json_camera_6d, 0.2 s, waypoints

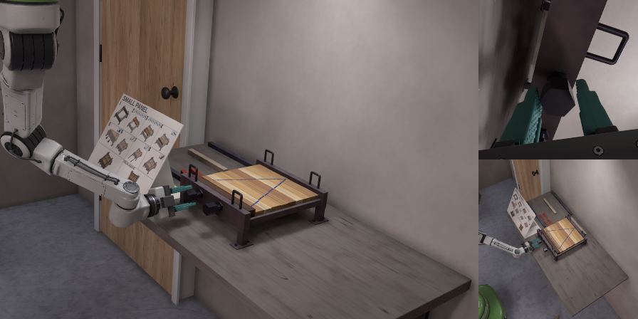R -157 115 1814, 78 -15 60, -21 -98 2, 42. Base. Camera 842, 8 -93 -35
{"arm": {"position": [-0.157, 0.115, 1.814], "rotation": [-0.587, 0.140, 0.797, -0.207, -0.978, 0.020], "gripper": 0.042}, "base": [0.000, 0.000, 0.000]}

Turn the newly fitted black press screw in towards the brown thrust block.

{"arm": {"position": [-0.158, 0.115, 1.814], "rotation": [-0.530, 0.346, 0.774, -0.326, -0.926, 0.190], "gripper": 0.004}, "base": [0.000, 0.000, 0.000]}
